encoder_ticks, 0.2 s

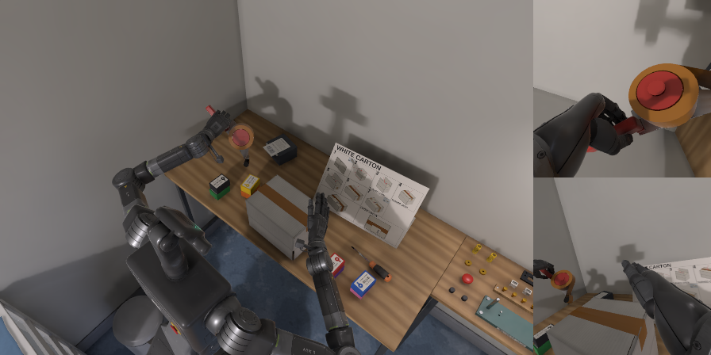R joints 46 51 -55 118 33 -18 82, 480 -44 1071, 17 87 -47, 90 6 44, 29, tips 56 104 74, 27 144 97, 4 153 102, -18 145 98, -40 124 84. L joints 37 67 -25 109 11 -55 23, 568 484 1135, 55 60 -58, -81 23 -54, 17, tips 16 -27 125, 21 -59 125, 5 -60 124, -12 -61 121, -27 -62 109. Torso joints 329. Base. Camera -134 -522 2273, 42 45 -78, 70 -71 -3
2571,2630,1417,3393,2426,1841,2983,29,56,104,74,27,144,97,4,153,102,-18,145,98,-40,124,84,2469,2813,1769,3288,2170,1427,2310,17,16,-27,125,21,-59,125,5,-60,124,-12,-61,121,-27,-62,109,329,0,0,2048

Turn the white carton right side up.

2335,2568,1554,3336,2341,2010,3016,29,56,104,74,27,143,98,4,153,102,-17,145,98,-40,124,84,2516,2796,1753,3163,2335,1352,2254,2,13,-60,112,21,-50,122,4,-53,122,-12,-55,119,-28,-61,109,329,0,0,2048
